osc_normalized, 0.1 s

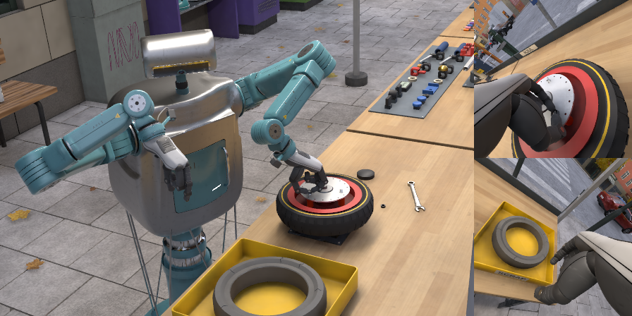R 447 -259 271, 0 0 -100, 100 -1 0, 32, tips 16 15 124, 15 79 126, 6 44 74. L 485 130 120, 0 0 -100, -47 -88 0, 3, tips 18 -34 107, 19 -58 107, 6 -45 62. Base. Camera 1645 -962 1020, -72 53 -44, 62 78 -8

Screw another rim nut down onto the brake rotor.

[0.000, 0.000, 0.000, 0.000, 0.000, 0.000, 0.35, 0.000, 0.000, 0.000, 0.000, 0.000, 0.000, 0.000, 0.000, 0.000, 0.006, 0.009, -0.003, 0.006, -0.002, -0.333, 1.00, 0.000, 0.000, 0.000, 0.000, 0.000, 0.000, 0.000, 0.000, 0.000, 0.000, 0.000, 0.000]
